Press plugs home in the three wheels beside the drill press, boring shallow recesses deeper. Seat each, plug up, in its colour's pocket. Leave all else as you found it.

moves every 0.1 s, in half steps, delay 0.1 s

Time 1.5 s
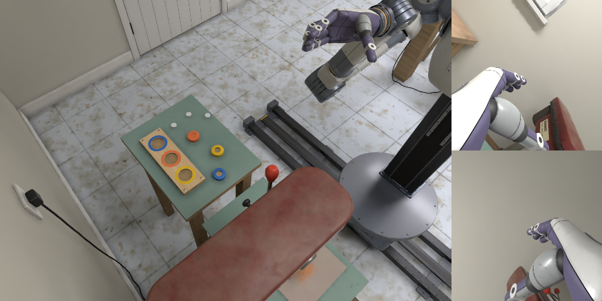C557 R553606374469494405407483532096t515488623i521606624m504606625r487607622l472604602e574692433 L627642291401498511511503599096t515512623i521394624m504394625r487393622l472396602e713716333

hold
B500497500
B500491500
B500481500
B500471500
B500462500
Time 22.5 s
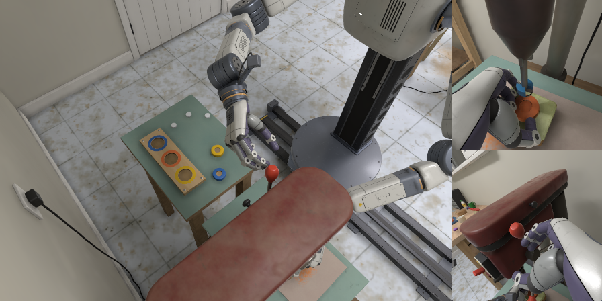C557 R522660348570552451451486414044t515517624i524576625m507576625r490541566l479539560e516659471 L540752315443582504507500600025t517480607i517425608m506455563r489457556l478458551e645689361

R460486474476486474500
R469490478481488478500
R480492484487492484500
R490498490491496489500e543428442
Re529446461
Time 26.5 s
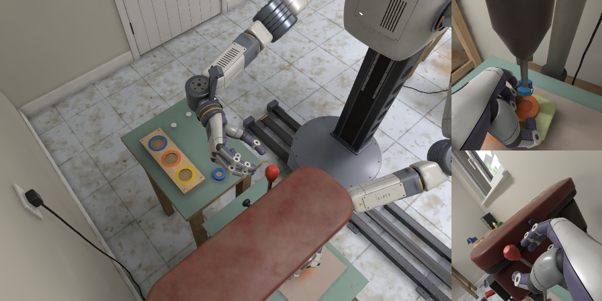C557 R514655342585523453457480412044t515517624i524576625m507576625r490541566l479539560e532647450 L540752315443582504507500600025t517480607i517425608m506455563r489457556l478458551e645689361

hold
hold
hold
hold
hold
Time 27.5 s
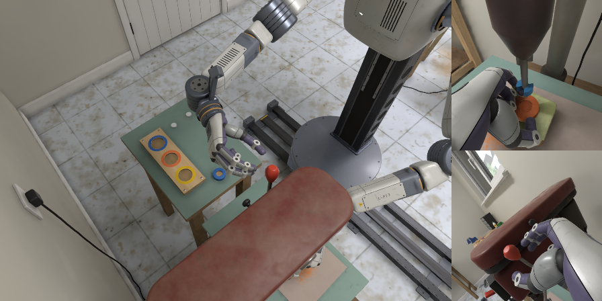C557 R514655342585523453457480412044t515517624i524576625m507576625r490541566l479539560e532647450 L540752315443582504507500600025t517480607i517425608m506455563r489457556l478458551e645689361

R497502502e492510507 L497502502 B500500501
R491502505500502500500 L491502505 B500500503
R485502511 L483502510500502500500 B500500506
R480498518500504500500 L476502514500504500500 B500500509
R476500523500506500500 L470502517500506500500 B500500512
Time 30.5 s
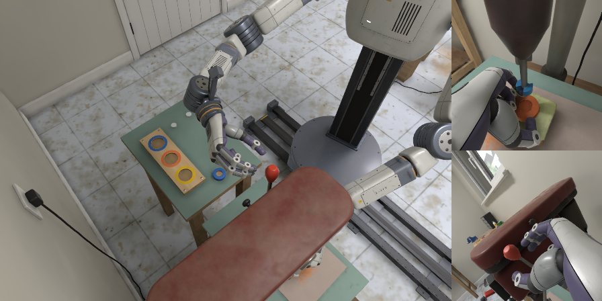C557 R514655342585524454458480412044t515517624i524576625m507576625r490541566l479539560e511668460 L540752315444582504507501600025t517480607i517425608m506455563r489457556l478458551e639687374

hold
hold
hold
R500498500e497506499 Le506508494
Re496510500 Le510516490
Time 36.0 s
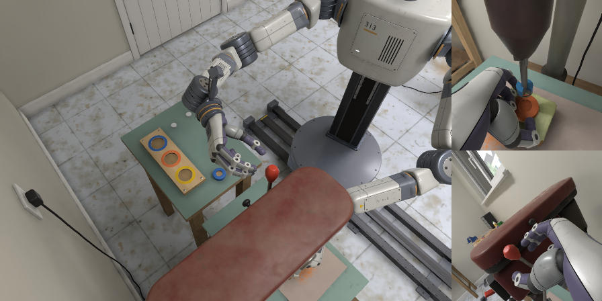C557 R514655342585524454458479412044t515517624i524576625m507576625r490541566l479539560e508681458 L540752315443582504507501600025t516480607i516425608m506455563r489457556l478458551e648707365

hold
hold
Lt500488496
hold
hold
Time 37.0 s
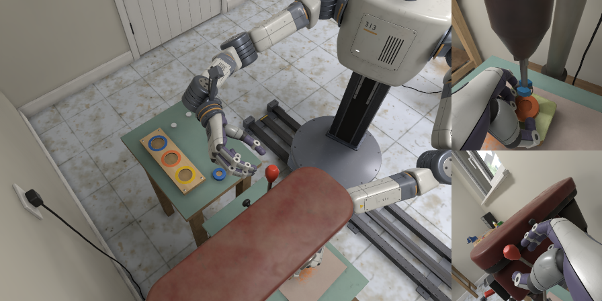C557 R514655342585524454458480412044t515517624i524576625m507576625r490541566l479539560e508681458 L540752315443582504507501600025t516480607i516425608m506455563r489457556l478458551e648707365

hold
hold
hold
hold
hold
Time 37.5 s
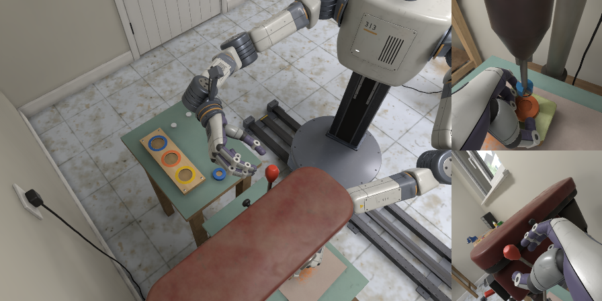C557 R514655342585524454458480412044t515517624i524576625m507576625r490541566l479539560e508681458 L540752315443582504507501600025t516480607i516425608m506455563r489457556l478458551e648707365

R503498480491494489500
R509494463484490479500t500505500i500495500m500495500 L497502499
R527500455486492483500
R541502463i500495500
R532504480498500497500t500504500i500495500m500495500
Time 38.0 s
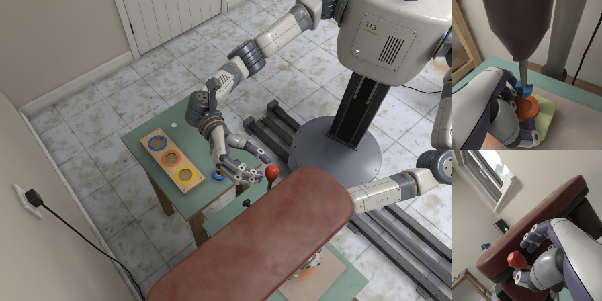C557 R516654336589512456460477411037t515520624i524573625m507573625r490541566l479539560e514682450 L539752315443582504507500600025t516480607i516425608m506455563r489457556l478458551e647707365

Rt500504500i500495500
Ri500495500m500495500 L498504501
Rt500504500i500495500m500495500
Rt500504500i500495500m500495500
Rt500501500i499500500m500495500
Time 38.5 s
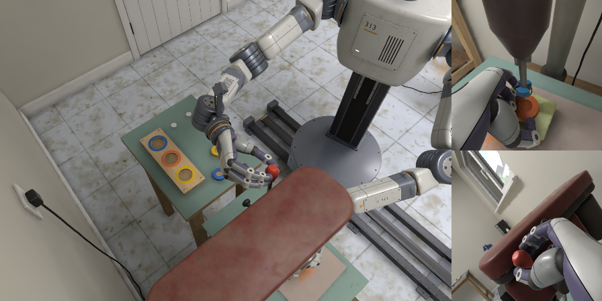C557 R520655334589510456460476412027t515525624i524567626m507566625r490541566l479539560e515684448 L539752315443582504507501600025t516480607i516425608m506455563r489457556l478458551e647707365

Rt500507499i499496499m499497499r500500499l500500499
Rt501516495i499492497m499494497r500500497l500500497
Rt502523492i499488496m499491495l501500497
Rt502522493r500500497
Rt502522493i498487496m500490496r500500497l501501498
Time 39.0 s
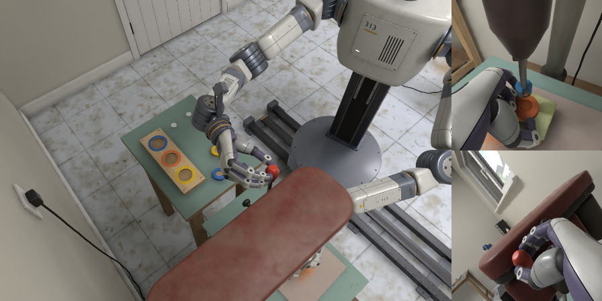C557 R520655334589511456460476412022t515527624i524565625m506564625r490541563l479539557e515684448 L539752315443582504507501600025t516480607i516425608m506455563r489457556l478458551e647707365

Rl501500498
Rr500500497l500500498
Rr500500497l500500498
hold
Rr499501497l500501498
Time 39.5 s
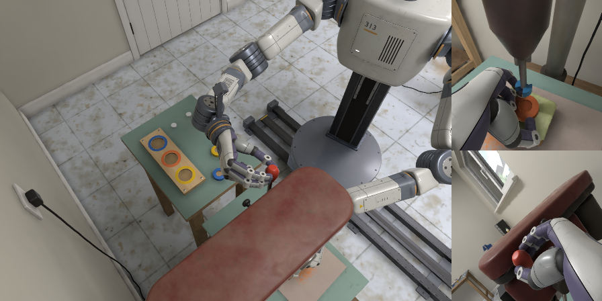C557 R520655334589511456460477412022t515527624i524565625m506564625r491540559l479540554e515684448 L539752315443582504507501600025t516480607i516425608m506455563r489457556l478458551e647707365

R508502507495500507500 L500502500
R518506515486500517500
R534516529474500531500r500501499l500501499
R547528540463498544500
R555542545455498555500e501568538 L500504500
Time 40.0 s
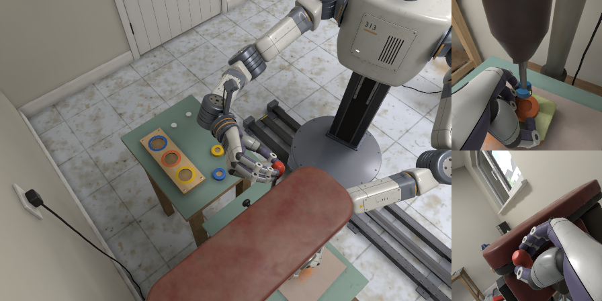C557 R525657338587518454464459416022t515528624i524565625m506564625r490542557l478541552e514688451 L539752315443582504507500600025t516480607i516425608m506455563r489457556l478458551e647707365

R556556547449500561500r500501499l500500499
R552572544447500564500
R544580537447498564500
R533588527447498566500
R523594521447498564500
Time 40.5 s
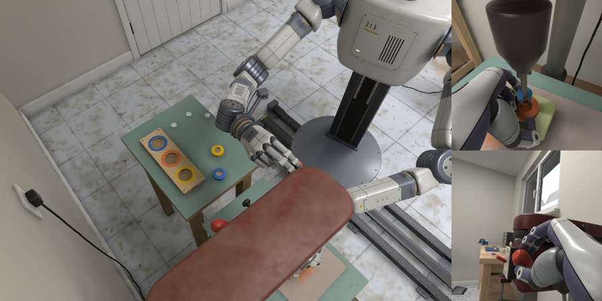C557 R537673348571539441500417445022t515528624i524566625m506564625r490543556l478541551e518707460 L539752315443582504507501600025t516480607i516425608m506455563r489457556l478458551e647707365

R511600512447500564500e538550506
R502602503447500564500e534538499
R490596494450500562500e527522492
R482588487454498558500
R478574485461498549500
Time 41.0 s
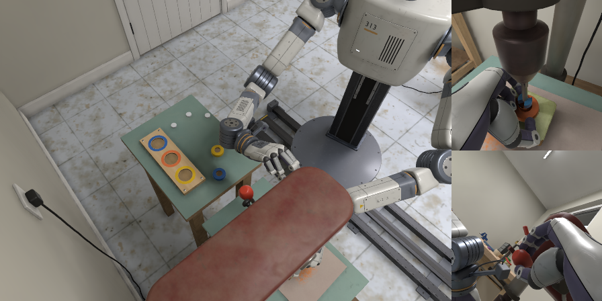C557 R539696349548540422549414486022t516528624i524566625m506564625r490543556l478541551e527719461 L539752315443582504507501600025t516480607i516425608m506455563r489457556l478458551e647707365

R477560483468500541500
R480546484476500532500
R481536486481500524500
R484526488486500517500
R486520492490500515500
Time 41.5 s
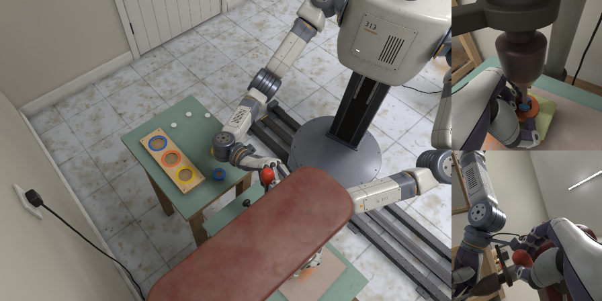C557 R534707346538533414571430505022t516528624i524566625m506564625r490543556l478541551e530718456 L539752315443582504507501600025t516480607i516425608m506455563r489457556l478458551e647707365

R489516492492500511500
R489514492494500510500
hold
hold
Rt500521493
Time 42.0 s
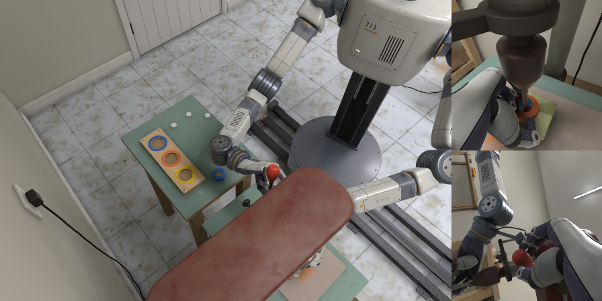C557 R532710344535530411577437510022t515528624i524566625m506564625r490543556l478541551e530716453 L539752315443582504507501600025t516480607i516425608m506455563r489457556l478458551e647707365

hold
hold
hold
hold
Lt501488496
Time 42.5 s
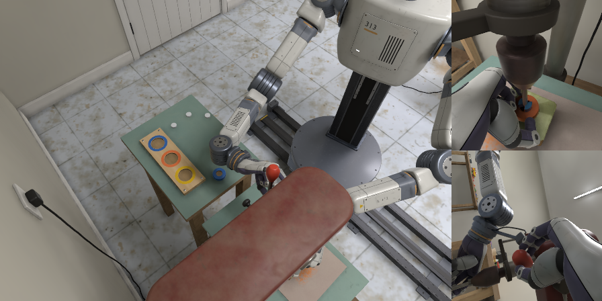C557 R532710344535530411577437510022t515528624i524566625m506564625r490543556l478541551e530716453 L539752315443582504507501600025t516480607i516425608m506455563r489457556l478458551e647707365

hold
hold
hold
hold
hold
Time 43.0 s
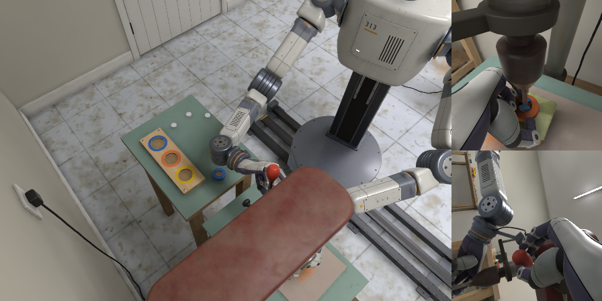C557 R532710344535530411577437510022t515528624i524566625m506564625r490543556l478541551e530716453 L539752315443582504507501600025t516480607i517425608m506455563r489457556l478458551e647707365

R493508495496502505500
R489512492493502508500
R490510494495500507500
hold
hold
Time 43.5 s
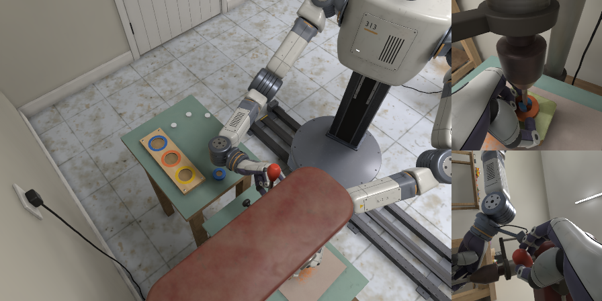C557 R532711344534528410580441512022t515529624i524567625m506565625r490543556l478541551e530715453 L539752315443582504507501600025t516480606i517425609m506455563r489457556l478458551e647707365

Rt500519495i498484496m500488496 L499502498500500500500
hold
hold
hold
hold
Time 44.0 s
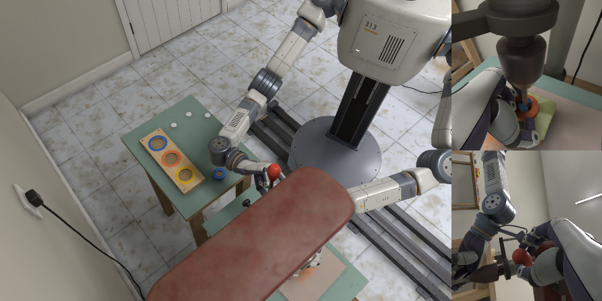C557 R532711344534528410580441512022t516530624i524568626m507565625r490543556l478541551e530715453 L539752315443582504508501600025t515480606i517425609m506455563r489457556l478458551e647707365

hold
L499504498
hold
hold
Lt503488497i502515494
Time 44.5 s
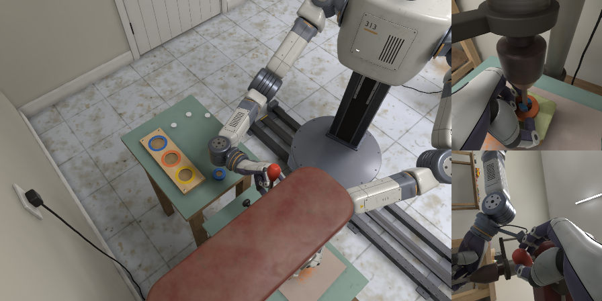C557 R532711344534528410580441512022t516530624i524568626m507565625r490543556l478541551e530715453 L539752315443582504508501600025t515480606i517425609m506455563r489457556l478458551e647707365

hold
hold
hold
hold
hold
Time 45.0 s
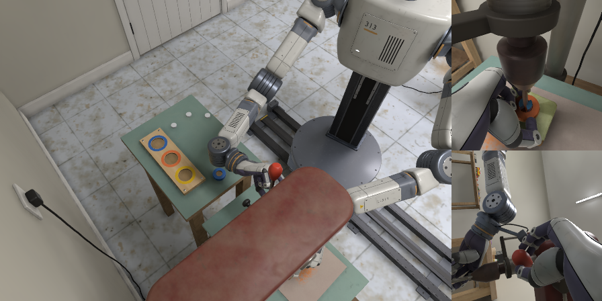C557 R531711343534528410580441512022t515528625i524566626m507565625r490543556l478541551e530715452 L540752315443582504507501600025t518480607i517426608m506455563r489457556l478458551e647707365

hold
R494508494496500505500
R491512491493500508500
hold
hold
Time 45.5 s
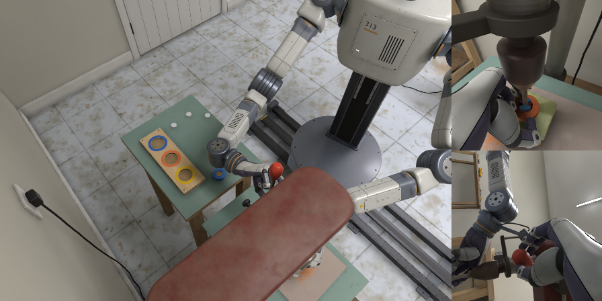C557 R531712343533526409582444514022t515529624i524567626m507565625r490543556l478541551e530714451 L540752315443582504508501600025t516480606i517425608m506455563r489457556l478458551e647707365

hold
hold
hold
hold
hold
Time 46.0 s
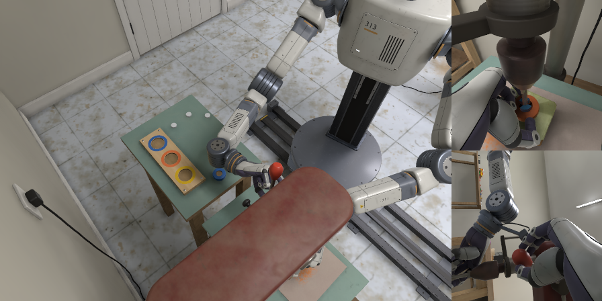C557 R531712343533526409582444514022t515529624i524567626m507565625r490543556l478541551e530714451 L539752315443582504508501600025t516480606i517425608m506455563r489457556l478458551e647707365

hold
hold
hold
hold
Rt502520493i498485495
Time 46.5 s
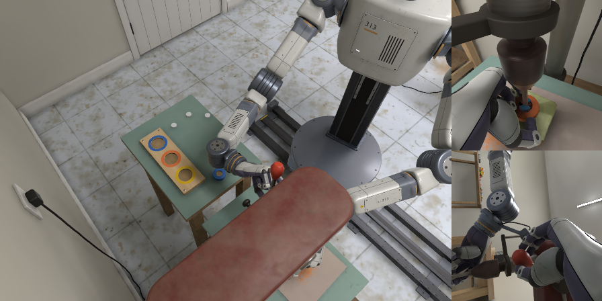C557 R530712342533526409582444513022t515529625i524566626m507565625r490543556l478541551e530714451 L539752315443582504508500600025t517480607i517426608m506455563r489457556l478458551e647707365

L500502500
hold
hold
hold
hold
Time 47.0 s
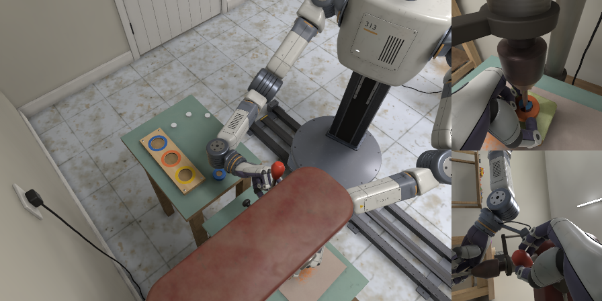C557 R530712342533527409582445513022t515528624i524565626m507564625r490543556l478541551e530714451 L540752315443582504507501600025t518481607i517426608m506455563r489457556l478458551e648707365

hold
R493508495496500505500
R489512492491500509500
hold
hold
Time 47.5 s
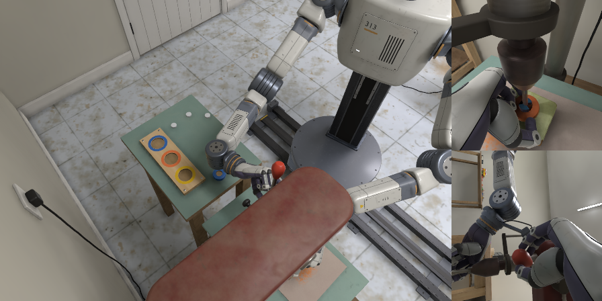C557 R530713342532524408584448516022t515529624i525567626m507565625r490543556l478541551e530713450 L540752315443582504508501600025t516480607i517425608m506455563r489457556l478458551e647707365

R493508495501502502500
hold
hold
hold
hold
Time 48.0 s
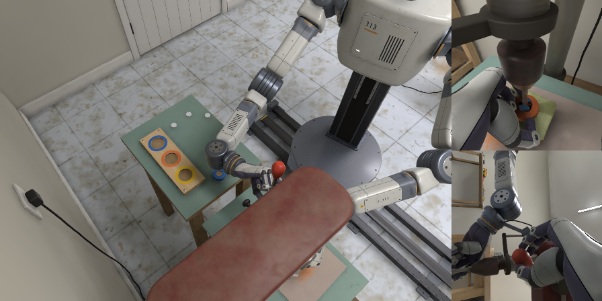C557 R530713342532524408584449516022t516529624i525567626m507565625r490543556l478541551e530712450 L539752316443582504508501600025t516480606i517425609m506455563r489457556l478458551e647707365

hold
hold
hold
hold
hold
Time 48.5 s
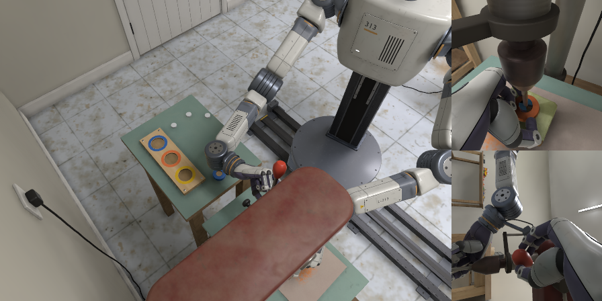C557 R529714341532524408584449516022t515529624i525566626m507565625r490543556l478541551e530712450 L540752315443582504508500600025t518481607i517426608m506455563r489457556l478458551e648707365

hold
Rt503519494
hold
hold
hold
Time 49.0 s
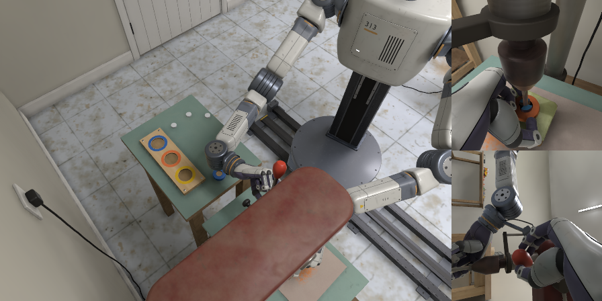C557 R529714341532524408584449516022t515529624i525566626m507565625r490543556l478541551e530712450 L540752315443582504507501600025t518481607i517426608m506455563r489457556l478458551e648707365

R505496504508500493500
R513484511515500482500
R523468521528500468500e496530534
R531452526537502456500e494534542
R532432528545502445500e493528541
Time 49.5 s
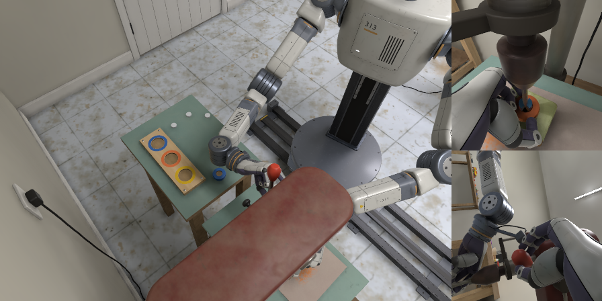C557 R533709344536532412576435507022t515528624i525566626m507564625r490543556l478541551e530716453 L540752315443582504507501600025t518481607i517426608m506455563r489457556l478458551e648707365

R530420525550500438500e489516534
R521408518553500434500e480502525
R510406510554500433500e473488517
R500404500554500433500e466472510
R489404492554502433500
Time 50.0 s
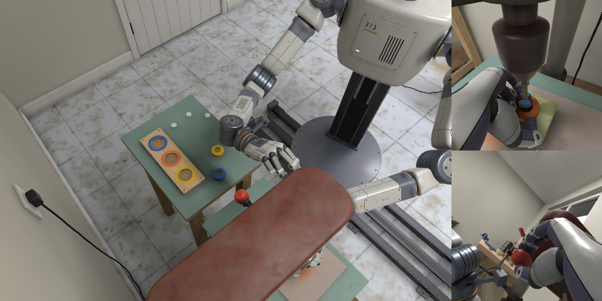C557 R539688350556543429532410471022t516528624i525566626m507564625r490543556l478541551e526718461 L540752315443582504507501600025t518481607i517426608m506455563r489457556l478458551e648707365

R479408482554502433500
R470412475554500433500
R458420466555500435500
R451428461553500436500t502516496i498489497m499492497
R446440457553502439500t501505499i499496499m500497499e476418474
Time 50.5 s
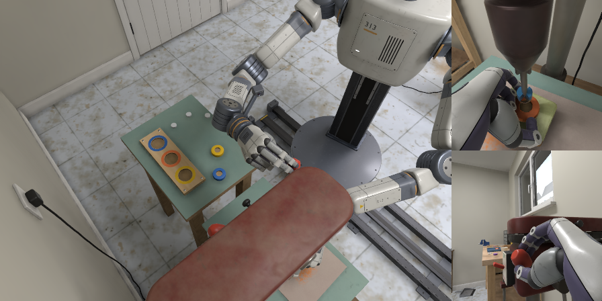C557 R533666345579533448483430431022t516528624i525566626m507564625r490543556l478541551e517704458 L540752315443582504507501600025t518481607i517426608m506455563r489457556l478458551e648707365

R445454455548502443500t500499500i500501500m500501500e485422474 Lt499487496
R450466459540502453500t500497500i500504500m500503500e494432469
R460478465531500462500t500495500i500505500m500505500e505448472
R474486478522500474500t500489500i500510500m500512500r500500503l500500503
R482492489512500484500t499492500i499509500m499513500r500499504l500499503
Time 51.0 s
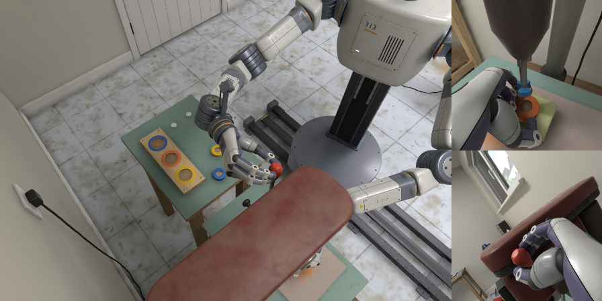C557 R521656335589513456461470413031t516524624i525571626m507568625r490543556l478541551e515687450 L539752315443582504507501600025t518481607i517426608m506455563r489457556l478458551e648707365

R473494506505500493500t499495500i499507499m499511499r500498507l501498506
R458496519502502499500i499501500m499502500r500499504l501499504
R462496530508504510500i500499500m500498500r500500504l500500503
R485500534514508517500i500498500r500500502l500500502
R511504533520512523500m500498500r500500502
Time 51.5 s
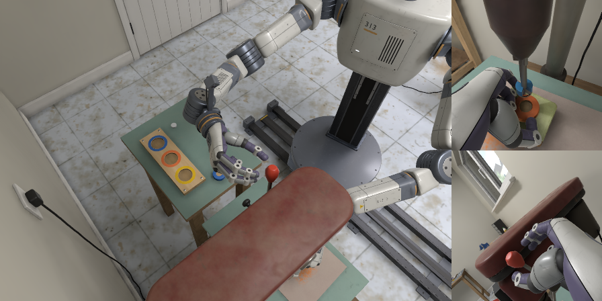C557 R515654338589513455459476412046t515517625i524578626m506579625r490541563l478540557e513683451 L539752315443582504507501600025t518481607i517426608m506455563r489457556l478458551e648707365

R527510528522514527500r500500502
R535510526523514529500r500500502l501500501e461460561
R534510524522514527500r500499501e467452548
R522508515514510517500r500499501
Rl500499501
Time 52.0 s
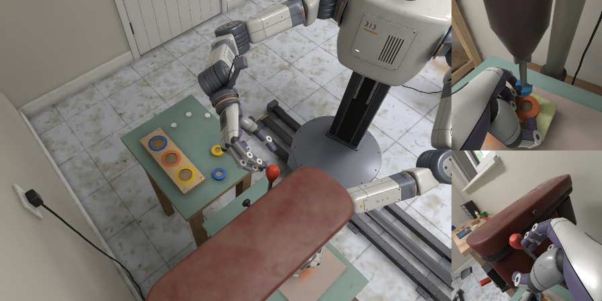C557 R520657346576543450453483414045t515517625i524577625m506577625r490541566l479540559e503676466 L539752315443582504507501600025t518481607i517426608m506455563r489457556l478458551e647707365

hold
R497500499
hold
hold
hold
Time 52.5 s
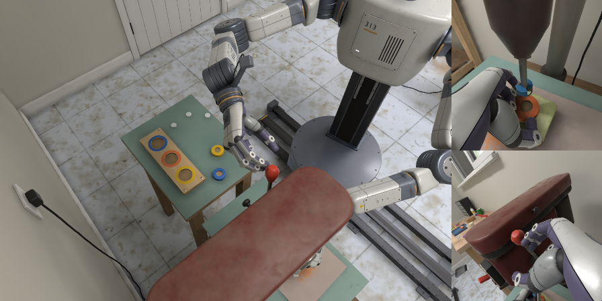C557 R521658346575544450452484414045t515517625i524577625m506577625r490540566l479539560e502674467 L539752315443582504507501600025t518481607i517426608m506455563r489457556l478458551e648707365

hold
hold
R515504510511504512500 Lt498487496
R530510520520510523500
R539508524523514529500
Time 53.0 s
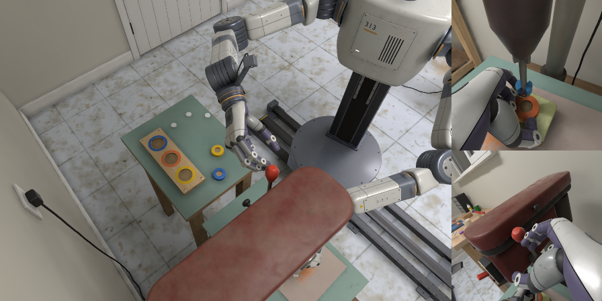C557 R522658347573548451452485414045t515517625i524577625m506577625r490540566l479539560e502673468 L539752315443582504507501600025t518481607i517426608m506455563r489457556l478458551e648707365

R539510521523516529500
R539508517523516529500
R539510513522516527500
R542510509518514520500
R544510505510514510500
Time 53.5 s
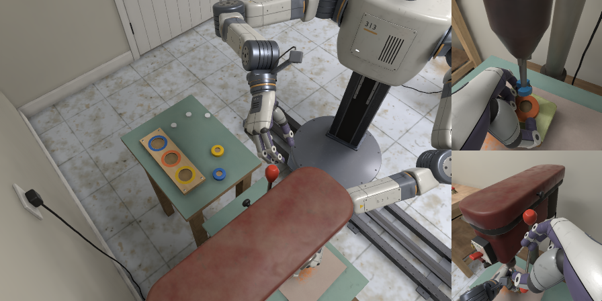C557 R532662352549574455443488419045t515517625i524577625m506577625r490540566l479539560e501660470 L539752315443582504507500600025t517480607i517426608m506455563r489457556l478458551e647707365

R547512501499514494500
R550514495487516477500
R551516490481516470500e500528496
R553514484479514471500
R556512480479514471500
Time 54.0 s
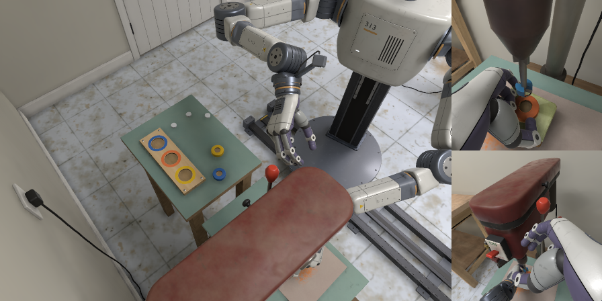C557 R544664351551565443431491428045t515517625i524577625m506577625r490540566l479539560e501661468 L539752315443582504507500600025t517480607i517426608m506455563r489457556l478458551e648707365

R558512477478516469500
R557512475478516469500
R555514472479514471500
R554514454485512477500e536546446
R550514438492508486500e543526437
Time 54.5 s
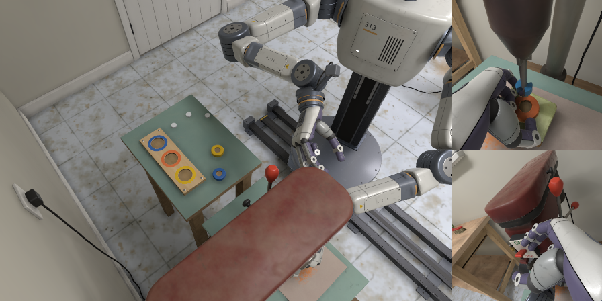C557 R559666344556539427421498438045t515517625i524577625m506577625r490540566l479539560e505674460 L539752315443582504507500600025t517480607i517426608m506455563r489457556l478458551e648707365

R534522451497504495500
R515532478
R500534496
R496534500
R494528506
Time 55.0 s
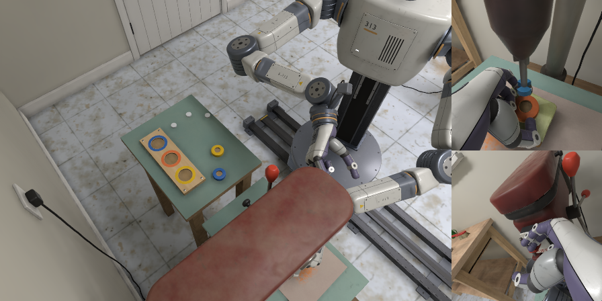C557 R565671337556534425420499440044t515517625i524577625m507575625r490540566l479539560e512680451 L540752315443582504507500600025t516480607i517426608m506455563r489457556l478458551e647707365

R493510520
R489500559e469502547
R484504598e457508574
R476508617e449508597
R473512611e458508597
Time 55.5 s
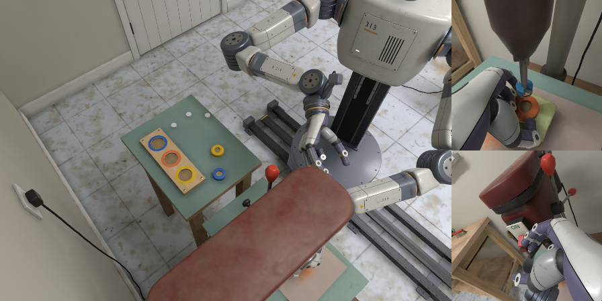C557 R563675348556535424419500441045t515517625i524577625m506576625r490540566l479539560e507683460 L539752315443582504508500600025t516480607i517426608m506455563r489457556l478458551e648707365

R482510570e472504568
R492506527500498500500
hold
R501500497
hold
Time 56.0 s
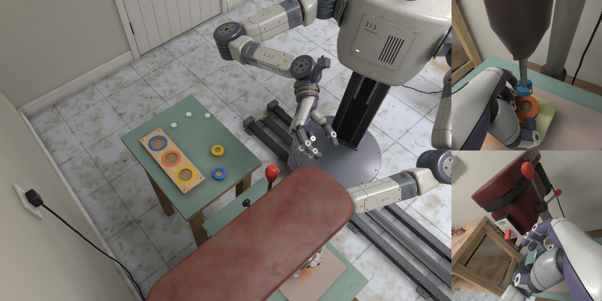C557 R559677363556535425420500440045t515517625i524577625m506576625r490540566l479539560e501684474 L539752315443582504508500600025t516480607i517426608m506455563r489457556l478458551e648707365

hold
hold
hold
hold
hold
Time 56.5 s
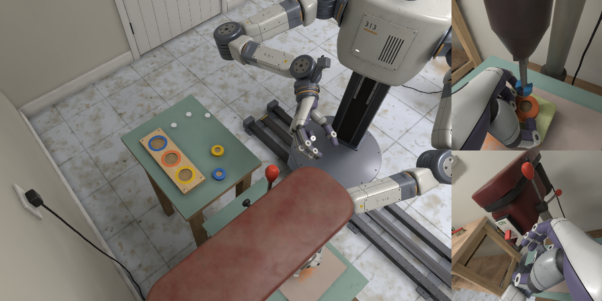C557 R559676363556535425420500440045t515517625i524577625m506576625r490540566l479539560e501684474 L539752315443582504507500600025t516480607i517426608m506455563r489457556l478458551e648707365

hold
hold
hold
hold
hold
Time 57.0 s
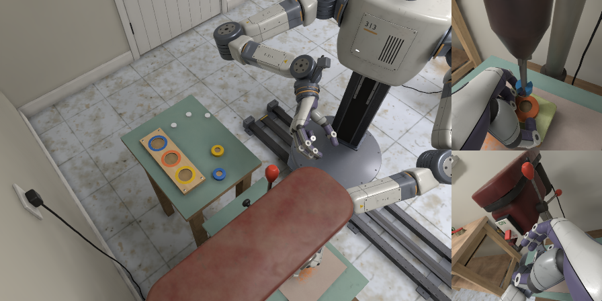C557 R559676363556535425420500440045t515517625i524577625m506576625r490540566l479539560e501684474 L539752315443582504507500600025t516480607i517426608m506455563r489457556l478458551e647707365

hold
hold
hold
hold
hold
